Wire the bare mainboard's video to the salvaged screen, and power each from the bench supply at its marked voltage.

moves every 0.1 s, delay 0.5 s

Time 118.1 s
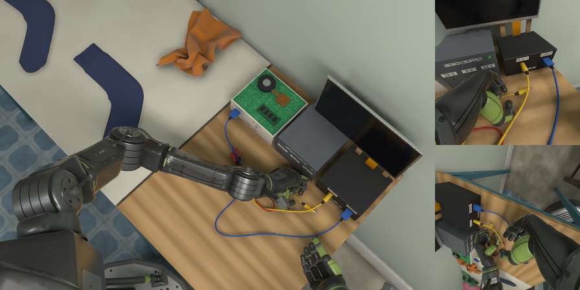C569 R561797304464515592520598492026t515526624i521567625m504567626r488568622l472570609e509757217 L555824337539586468437499423010t518470606i517435608m506456574r490460566l479461559e447775354

L503500496t499501501i500500501
hold
L500500498
hold
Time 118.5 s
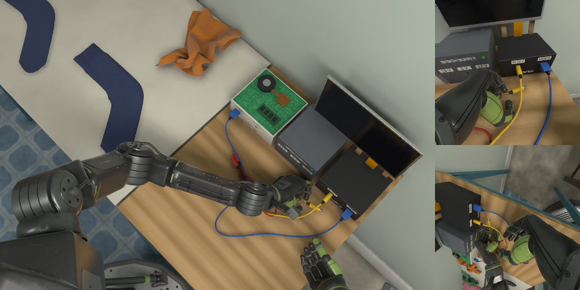C569 R561797304464515592520598492026t515526624i521567625m504567626r488568622l472570609e510757218 L559824333542586473446500416010t518471606i518435607m506456574r490460566l479461559e451778347

L500500499500499500500
L503500499500495500500t500502501
L507501500500492500500
L509501500500492500500
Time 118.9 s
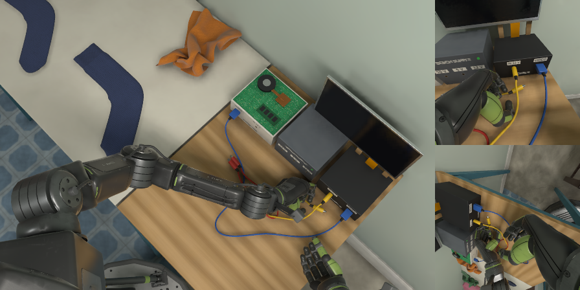C569 R561797304464515592520598492026t515526624i521567625m504567626r488568622l472570609e510757218 L561824332542586473446500416010t517471606i518435608m506456574r490460566l479461559e453779346

L509501499500493500500
L509501497t501500501
L508501496
L506501497
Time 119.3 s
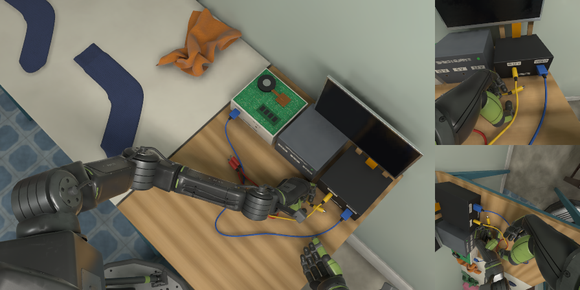C569 R561797304464515592520598492026t515526624i521567625m504567626r488568622l472570609e510757218 L562824332543586474450499413011t517472606i518435608m506456574r490460566l479461559e454779344

L504501499500500500500t500500501i499498500
Li499497500
hold
hold
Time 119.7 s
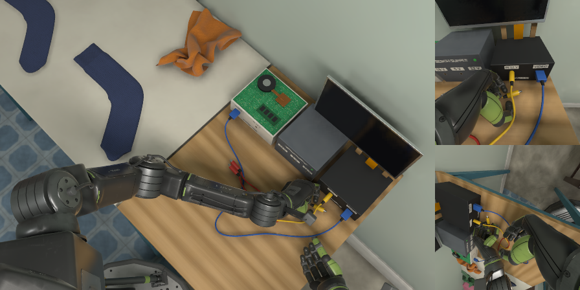C569 R561797304464515592520598492026t515526624i521567625m504567626r488568622l472570609e510757218 L566824332545586478457499410010t517472606i518436608m506457574r490460566l479461559e458779339

L504502501500498500500i499497500
L505502501500496500500
L506503501500495501500i499496501
L506503502500496501500t500496501i500503501
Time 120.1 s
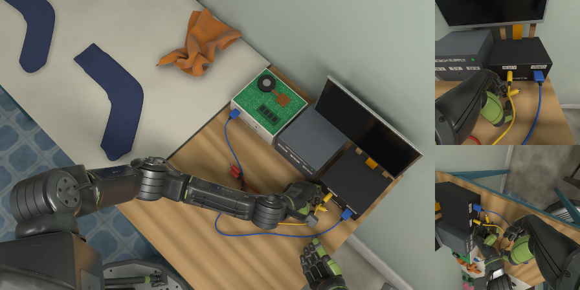C569 R561797304464515592520598492026t515526624i521567625m504567626r488568622l472570609e510757218 L567824331546586479458500409009t518471606i518436607m506457574r490460566l479461559e460779338

hold
L504503502500500501500t500496500i501504500
Lt499497500i500505500
hold
